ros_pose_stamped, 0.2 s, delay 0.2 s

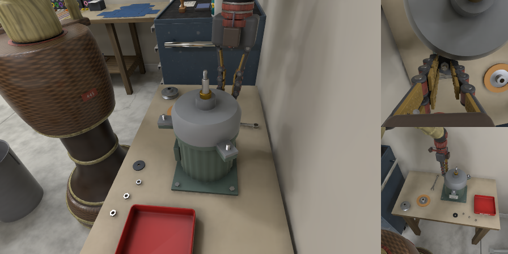R 696 112 901, 0 -9 -100, -97 -25 2, 20. Camera 881 -316 1191, -45 60 -66, 83 55 -6
pose: {position: {x: 0.6957, y: 0.1117, z: 0.9015}, orientation: {x: 0.789, y: -0.612, z: 0.026, w: 0.034}}
gripper: {position: 0.0199}

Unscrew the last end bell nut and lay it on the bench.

pose: {position: {x: 0.6960, y: 0.1121, z: 0.9005}, orientation: {x: 0.771, y: -0.636, z: 0.027, w: 0.034}}
gripper: {position: 0.0100}
